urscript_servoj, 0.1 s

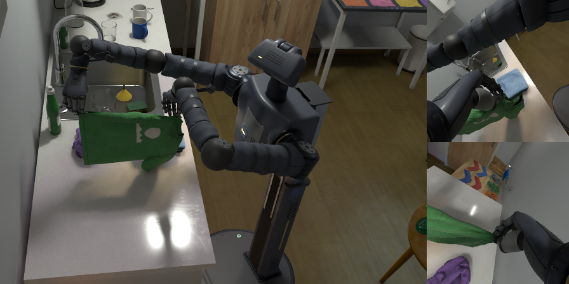R joints 93 36 -59 51 98 -92 -45, 659 -266 305, 0 0 -100, 44 90 0, 0, tips 16 47 121, 21 60 126, 4 56 125, -12 51 122, -27 53 110. L joints 110 4 -87 100 112 -54 -3, 329 -184 277, 0 0 -100, 16 99 0, 0, tips 17 -46 122, 22 -59 126, 5 -55 125, -12 -50 122, -28 -52 109. Torso joints 755. Base. Camera 917 1126 1434, -37 -65 -66, -91 41 11
servoj([1.6167, 0.6204, -1.0225, 0.8934, 1.7145, -1.6030, -0.7866]) # right
rq_move(255) # right
set_thumb([0.016, 0.047, 0.121]) # right
set_index([0.021, 0.060, 0.126]) # right
set_middle([0.004, 0.056, 0.125]) # right
set_ring([-0.012, 0.051, 0.122]) # right
set_little([-0.027, 0.053, 0.110]) # right
servoj([1.9212, 0.0673, -1.5102, 1.7478, 1.9574, -0.9424, -0.0483]) # left
rq_move(255) # left
set_thumb([0.017, -0.046, 0.122]) # left
set_index([0.022, -0.059, 0.126]) # left
set_middle([0.005, -0.055, 0.125]) # left
set_ring([-0.012, -0.050, 0.122]) # left
set_little([-0.028, -0.052, 0.109]) # left
set_torso([0.755])
set_base([0.000, 0.000, 0.0000])

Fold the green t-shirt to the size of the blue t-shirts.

servoj([1.6068, 0.5872, -1.0222, 0.9031, 1.6996, -1.5771, -0.7558]) # right
set_thumb([0.021, 0.081, 0.099]) # right
set_index([0.020, 0.033, 0.114]) # right
set_middle([0.005, 0.045, 0.120]) # right
servoj([1.9027, 0.1310, -1.5090, 1.7979, 1.9539, -0.9530, -0.0643]) # left
set_thumb([0.022, -0.081, 0.099]) # left
set_index([0.019, -0.032, 0.114]) # left
set_middle([0.004, -0.044, 0.120]) # left
set_ring([-0.012, -0.051, 0.122]) # left
set_base([0.000, 0.000, -0.0005])
